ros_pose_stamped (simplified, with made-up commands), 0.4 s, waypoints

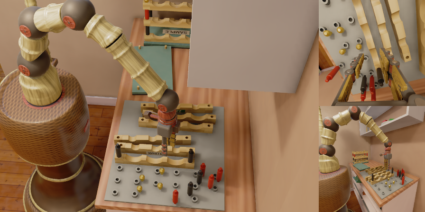R 609 -146 138, 1 0 -100, 15 99 0, 42. Base. Camera 780 -1079 1484, -14 64 -76, 98 21 -1
pose: {position: {x: 0.6088, y: -0.1455, z: 0.1382}, orientation: {x: 0.077, y: 0.997, z: 0.000, w: 0.004}}
gripper: {position: 0.0420}
base: {forward: 0.0000, left: 0.0000, turn_left: 0.000}

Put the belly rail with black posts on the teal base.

pose: {position: {x: 0.5562, y: -0.1519, z: 0.0778}, orientation: {x: -0.053, y: 0.999, z: -0.001, w: 0.002}}
base: {forward: 0.0000, left: 0.0002, turn_left: 0.000}
